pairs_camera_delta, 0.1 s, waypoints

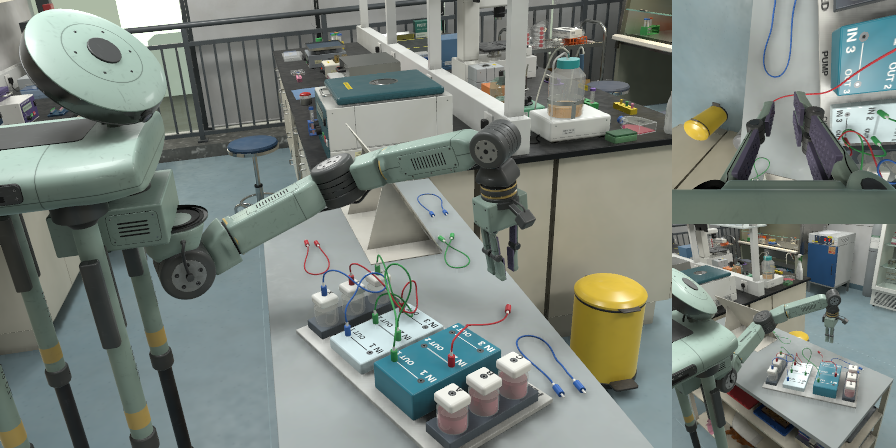R 319 77 1173, 19 87 45, -91 33 -26, 24. Base. Camera 750, -8 -91 -41

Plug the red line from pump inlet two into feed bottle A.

position x=+27 y=+14 z=+64 rotation rx=+1.9 ry=+20.8 rz=+14.2 | base forward=+0 left=+0 turn_left=+0.0
